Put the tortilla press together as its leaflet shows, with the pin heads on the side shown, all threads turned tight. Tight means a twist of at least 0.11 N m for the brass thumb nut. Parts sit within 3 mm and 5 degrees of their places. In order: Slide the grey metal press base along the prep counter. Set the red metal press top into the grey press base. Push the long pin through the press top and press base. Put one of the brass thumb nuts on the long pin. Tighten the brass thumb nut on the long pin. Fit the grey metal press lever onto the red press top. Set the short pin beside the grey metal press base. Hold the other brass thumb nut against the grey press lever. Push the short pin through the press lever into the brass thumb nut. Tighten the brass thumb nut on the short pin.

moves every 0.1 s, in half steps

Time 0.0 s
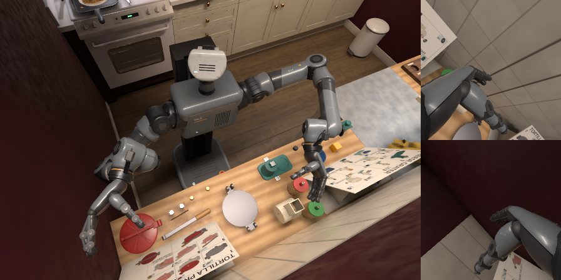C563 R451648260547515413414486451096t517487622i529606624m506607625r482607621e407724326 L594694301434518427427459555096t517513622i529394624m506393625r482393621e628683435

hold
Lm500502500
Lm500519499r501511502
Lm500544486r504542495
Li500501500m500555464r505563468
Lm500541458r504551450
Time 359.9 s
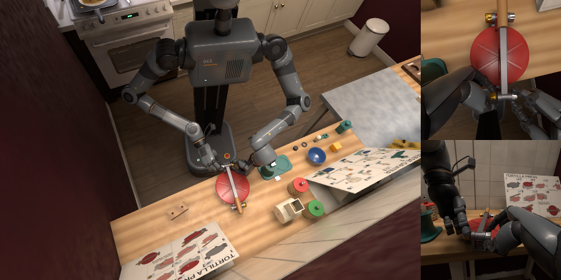C563 R526753343564572473499466406007t517531623i525565625m506543575r487541566e418721424 L540754346432555548464418544005t517468624i525436625m506456575r487460566e617715409

Rt500504500 Lt501488496i499512496m500500497r500500497
Rt500501500i499496499 Lt502484494i499515494
Rt501506498i499490497m500500498r500500499 Lm500500497r500500497
Rt502512496i499484495m500500497r500500497 Lt502485495i499516494m500500497r500500497
Rt502514495i499484494m500500497 Li499515495m500500497r500500497
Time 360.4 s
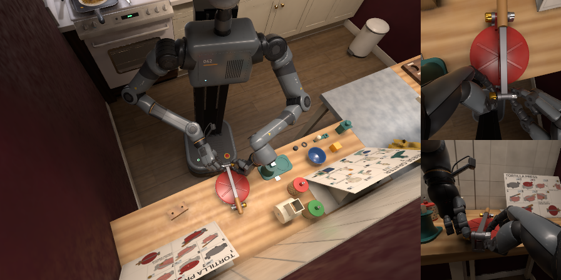C563 R526753343564572473499466406004t517533623i525563625m506544573r487541565e418721424 L540754346432555548464418544003t516466623i525437624m506456571r487460562e617715409

R500498500503500500500t502515495m500500497r500500497 L500498500497500500500m500500497r500500497
R500496497524500505500i499484495m500500497r500500497e479466436 L500498503475500494500
R501496494547500513500i499485495m500500497 L501496504453500487500m500500497r500499497
R500498493560500517500m500500497r500500497 L500496507441500484500
R501500492566498518500 L500496507434500485500m500500497e531504559
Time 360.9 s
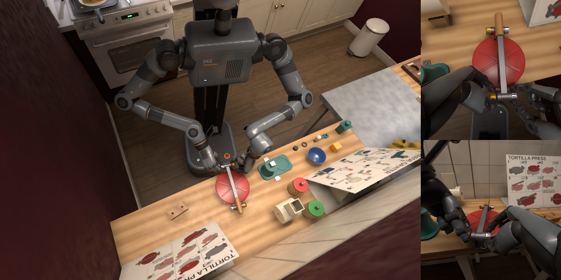C563 R526753342559580495500494400003t516533623i525562625m506544568r487541561e415712406 L540754347437572530458437565003t516466623i525438624m506456566r487459558e621715416

R501500492567498520500m500500497r500501497 L499496508432500486500r500499499e531500559
R501502492571500522500 L499498508431500484500
R500504490574500522500e549486426 L500500510427500482500m500499499r500499499
R501504492576498521500m500501498r500501498e563504438 L500500510424500482500
R501504492576498521500 L500502510424500482500
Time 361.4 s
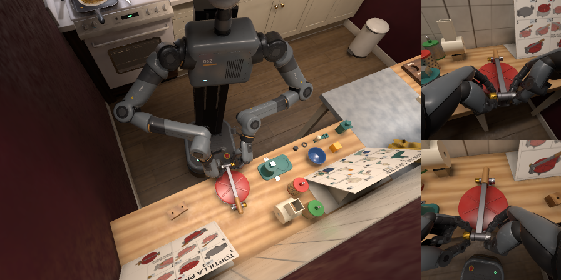C563 R526753341545575548496556417004t516532623i525561624m506544565r487542557e424703383 L540754347449583477454497588004t516467623i525438625m506455564r486457557e625719434

R502504493572498519500 L499502508428500484500e487522570
R500502497550500513500 L499502508452502489500
R500502503522500506500 L499502506476502495500
R500504507507500502500
Rt504510497i499491497r500500501
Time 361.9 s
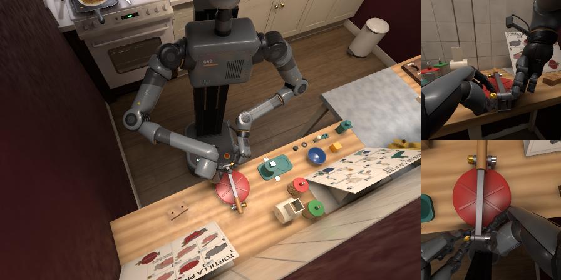C563 R526753340539557572489581442004t515533623i525562625m506545564r486543556e434702374 L540754347456573448455532583004t516467623i525438624m506455564r486457556e623722444

Rt504506498i500494498m500500502r500500502
Rm500499503r500499503
R500504507
Rm500500503r500499503 Lt504484495
Rt501503499i500496499m500500501r500500501 Lt502491498i499508498
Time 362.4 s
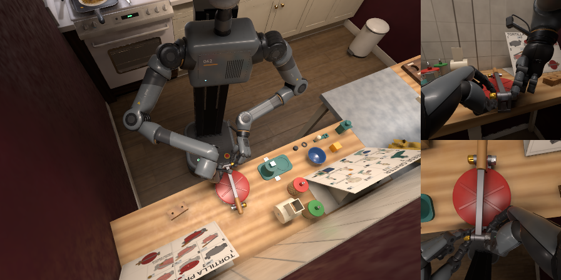C563 R526752340538557573489581442004t517533623i525563625m506544567r487541560e435701374 L540754347456573448455532583004t516467623i525438624m506455564r486457556e623722444

R500502507497500500500t499500500i500499500m500500499r500501499 L502498503504500499500t500499500i500501500
R499500508483500498500t499499500i500501500m500500498 L504498499518498504500t500501500i500499500
R497500510460500490500t500498500i500501500 L504496495541498512500t500501500i500499500
R497500510440500483500t500497500i500502500 L504496492561498515500t500502499i500498499e514482445
R497500510428502481500 L501496492572500516500t500502500i500498500e507482432
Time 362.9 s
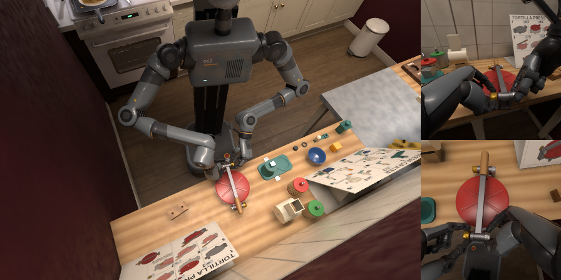C563 R525753341542572555494563423008t516530623i525566625m506544566r487542559e426702380 L541754347451581469453505588008t516470624i525436625m506455564r486457556e624720438

R498500511424502479500e439514573 L501498492576500518500t500503500i500497500
R501500512426500478500t500498500m500500503r500499502 L500500493576500518500i500499500
R502500513428500477500m500500506r500499504 L500500493573502518500
R502500513428500477500t501498501m500500506r500499505e489576633 L500500493573502518500t500502500m500501505r500502504
R502500513428500477500m500500505r500499505e520602674 L502502493573500518500t501502500m500502507r500502506
